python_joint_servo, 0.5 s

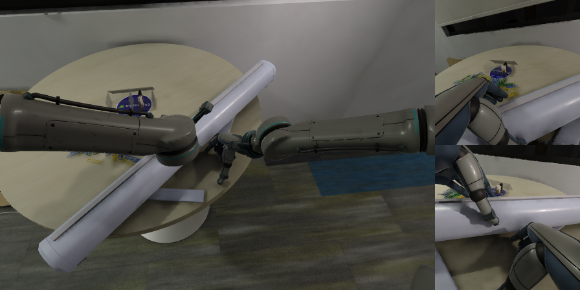R joints 118 50 44 120 -102 -23 84, 487 -42 12, -19 49 -85, 97 23 -9, 65, tips 15 -10 122, 16 103 119, 7 37 87, -9 31 78, -19 32 71. L joints 124 27 53 119 37 82 -51, 540 35 77, 32 -33 -89, -72 -70 0, 80, tips 15 -3 124, 21 -96 121, 4 -100 123, -12 -102 119, -28 -99 100. Torso joints 661. Camera 125 -9 561, 61 -7 -79, -12 -99 0
right.servo_j([2.052, 0.881, 0.771, 2.093, -1.775, -0.407, 1.462])
right.gripper.move(0.065)
right.move_thumb(0.015, -0.010, 0.122)
right.move_index(0.016, 0.103, 0.119)
right.move_middle(0.007, 0.037, 0.087)
right.move_ring(-0.009, 0.031, 0.078)
right.move_little(-0.019, 0.032, 0.071)
left.servo_j([2.167, 0.468, 0.931, 2.085, 0.648, 1.438, -0.883])
left.gripper.move(0.080)
left.move_thumb(0.015, -0.003, 0.124)
left.move_index(0.021, -0.096, 0.121)
left.move_middle(0.004, -0.100, 0.123)
left.move_ring(-0.012, -0.102, 0.119)
left.move_little(-0.028, -0.099, 0.100)
torso.move(0.661)

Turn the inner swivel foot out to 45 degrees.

right.servo_j([2.026, 0.865, 0.775, 2.071, -1.801, -0.394, 1.475])
right.move_index(0.015, 0.104, 0.118)
right.move_middle(0.006, 0.037, 0.088)
right.move_little(-0.018, 0.032, 0.071)
left.servo_j([2.139, 0.451, 0.921, 2.068, 0.627, 1.428, -0.861])
left.gripper.move(0.091)
left.move_thumb(0.015, 0.006, 0.122)
left.move_index(0.021, -0.100, 0.120)
left.move_middle(0.004, -0.101, 0.123)
left.move_ring(-0.013, -0.102, 0.119)
left.move_little(-0.028, -0.098, 0.100)
